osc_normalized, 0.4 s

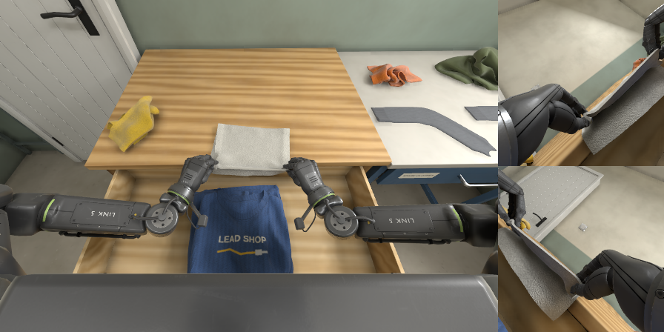R 420 -113 165, 70 31 -65, 59 26 76, 0, tips 14 31 105, 19 42 106, 2 39 106, -11 38 102, -24 39 92. L 426 104 168, 70 -31 -65, -59 26 -76, 0, tips 12 -34 104, 18 -47 107, 4 -39 104, -11 -39 103, -23 -40 92. Base. Head 0 57. Camera 122 0 638, 54 0 -84, 0 -100 0

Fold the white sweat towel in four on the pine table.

[0.000, 0.000, 0.000, 0.003, -0.004, 0.000, 1.00, 0.000, 0.000, 0.000, 0.000, 0.000, 0.000, 0.000, 0.000, 0.000, 0.000, 0.000, 0.000, 0.000, 0.000, 0.000, 0.003, 0.000, 0.000, -0.003, -0.005, -0.001, 1.00, 0.000, 0.000, 0.000, 0.000, 0.000, 0.000, 0.000, 0.000, 0.000, 0.000, 0.000, 0.000, 0.000, 0.000, 0.000, 0.000, 0.000, 0.000, 0.000, 0.000]
